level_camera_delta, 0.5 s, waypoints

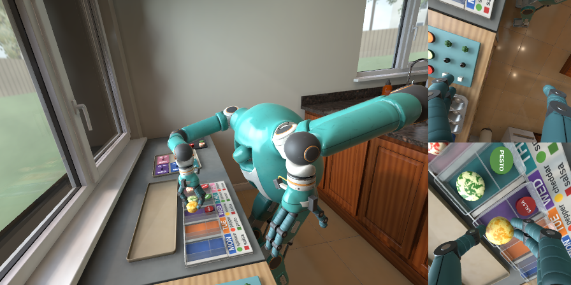R -141 534 744, 3 100 -2, 92 -3 -39, 43, tips 0 -31 146, 12 27 146, -12 31 148. L 173 413 405, 1 100 -2, 92 -1 40, 126, tips 0 83 141, 12 -82 142, -12 -82 142. Base. Camera 604, -3 34 94, 100 9 0

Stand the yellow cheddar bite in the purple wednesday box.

R502527500501500501485t500504499i500500500m500495499 L500500500t500500501i500499500m500499500
